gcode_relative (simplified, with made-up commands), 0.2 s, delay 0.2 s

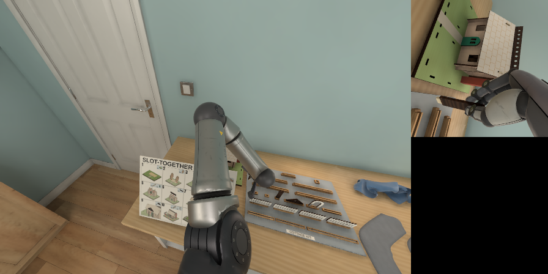R -37 -540 138, -36 -43 -83, 76 -65 0, 0, tips 13 33 104, 20 45 105, 5 46 105, -8 35 47. Base. Head -75 40. Camera 72 -85 713, 20 -74 -64, -96 -27 0

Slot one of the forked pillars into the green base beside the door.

G91 G1 X27.5 Y-7.3 Z-0.7 A0.4 B0.0 C7.9 S0.0
